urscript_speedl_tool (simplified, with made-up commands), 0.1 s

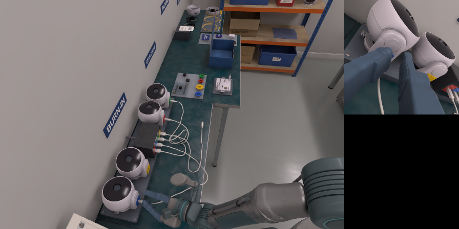R -135 766 282, -87 27 43, 31 -38 87, 16. Base. Camera 866, -4 75 66, 100 6 0

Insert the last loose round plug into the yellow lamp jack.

speedl(in_tool([-0.093, 0.252, -0.006, -0.67, -0.24, 0.29]), a=5)
rq_move(169)
set_base([0.000, 0.000, 0.00])
